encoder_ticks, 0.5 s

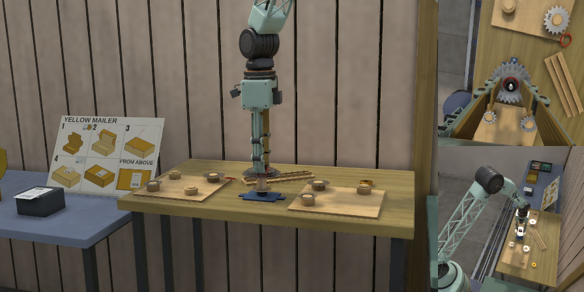R joints 35 42 106 0 32 -38, 651 -435 110, 0 0 -100, 5 -100 0, 51. Torso joints 229. Base. Camera 228 912 463, 37 -90 -21, -93 -37 -4
2446,2531,3252,2049,2407,1613,51,229,0,0,2048

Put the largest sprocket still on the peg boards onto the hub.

2446,2521,3243,2049,2426,1608,56,229,0,0,2048
